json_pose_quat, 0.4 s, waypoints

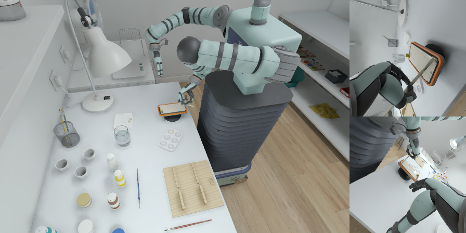R 416 -248 126, 0 0 -100, -1 100 0, 81, tips 13 -16 101, 18 94 102, 3 95 103. L 322 37 98, 0 58 -81, -100 -1 0, 0, tips 15 -30 91, 16 -45 91, 5 -38 54. Base. Camera 546 694 756, -17 -66 -73, -98 21 4
{"right": {"position": [0.416, -0.248, 0.126], "rotation": [0.000, -0.003, 1.000, 0.001], "gripper": 0.081, "thumb": [0.013, -0.016, 0.101], "index": [0.018, 0.094, 0.102], "middle": [0.003, 0.095, 0.103]}, "left": {"position": [0.322, 0.037, 0.098], "rotation": [0.217, -0.677, 0.669, 0.217], "gripper": 0.000, "thumb": [0.015, -0.030, 0.091], "index": [0.016, -0.045, 0.091], "middle": [0.005, -0.038, 0.054]}, "base": [0.000, 0.000, 0.000]}

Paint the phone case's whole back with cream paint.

{"right": {"position": [0.416, -0.247, 0.126], "index": [0.018, 0.095, 0.102]}, "left": {"position": [0.377, 0.041, 0.099], "rotation": [0.216, -0.677, 0.668, 0.219], "thumb": [0.015, -0.034, 0.089], "index": [0.017, -0.041, 0.089]}}
